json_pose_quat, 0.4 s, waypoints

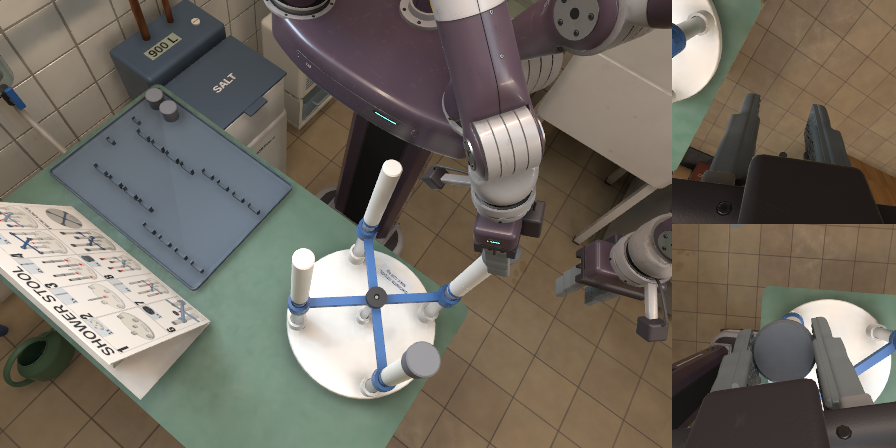R 259 340 408, -11 41 -91, 97 25 0, 42. L 192 477 334, 0 0 -100, -38 92 0, 36. Base. Camera 617 243 968, -39 -18 -90, -60 79 10
{"right": {"position": [0.259, 0.340, 0.408], "rotation": [0.171, -0.597, -0.773, -0.132], "gripper": 0.042}, "left": {"position": [0.192, 0.477, 0.334], "rotation": [0.000, -0.194, 0.981, 0.001], "gripper": 0.036}, "base": [0.000, 0.000, 0.000]}

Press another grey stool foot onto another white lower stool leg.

{"right": {"position": [0.259, 0.340, 0.414], "rotation": [0.174, -0.597, -0.772, -0.133], "gripper": 0.032}}
